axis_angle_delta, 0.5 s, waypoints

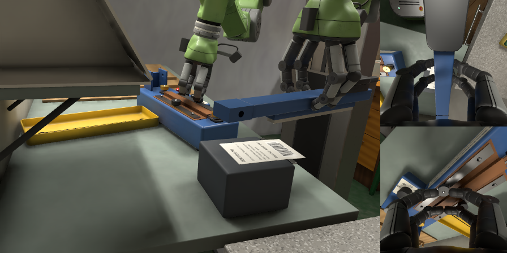R 506 71 76, 13 -12 -98, 69 73 0, 16, tips 19 -16 130, 18 17 131, -18 8 128, -18 -8 128. L 483 396 160, 0 0 -100, 1 100 0, 29, tips 18 22 146, 18 -23 146, -18 -23 146, -18 22 146. Base. Camera 926 731 292, -50 -79 -35, -85 52 5

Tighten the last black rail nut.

right position: -1.8 -0.5 -0.2; rotation: 0.00 0.00 -1.00 61.1; gripper: 0.1; thumb: 0.0 0.5 -0.3; index: 0.0 -1.0 -0.4; middle: 0.0 -0.2 -0.1; ring: 0.0 0.2 -0.1
left position: 0.0 0.0 0.1; gripper: 1.4; thumb: 0.0 -3.3 -1.7; index: 0.1 4.6 -2.8; middle: 0.1 4.6 -2.7; ring: 0.1 -4.6 -2.8
base: 0.0 0.0 0.0
